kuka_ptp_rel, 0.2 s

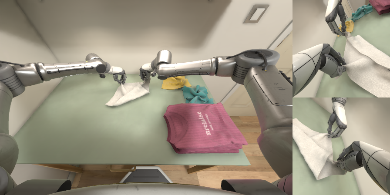R joints 81 42 -88 99 56 -38 35, 714 3 860, 15 -1 -99, 59 80 8, 0, tips 19 50 133, 26 67 135, 6 62 136, -11 59 132. L joints 72 59 -79 97 91 -36 -11, 715 182 831, 8 -2 -100, -50 87 -6, 0, tips 17 -43 133, 27 -58 135, 8 -59 136, -11 -52 131. Torso joints 633. Base. Head 0 49. Camera 135 0 1328, 65 0 -76, 0 -100 0

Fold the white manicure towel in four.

R: PTP_REL {A1 0.16, A2 0.52, A3 0.96, A4 1.39, A5 -2.32, A6 -1.69, A7 2.59}
L: PTP_REL {A1 0.30, A2 4.03, A3 -0.70, A4 5.63, A5 -12.31, A6 1.49, A7 14.58}
L: SET_thumb({thumb_x 0.1, thumb_y -1.0, thumb_z 0.1})
L: SET_ring({ring_x 0.0, ring_y 1.4, ring_z 0.0})
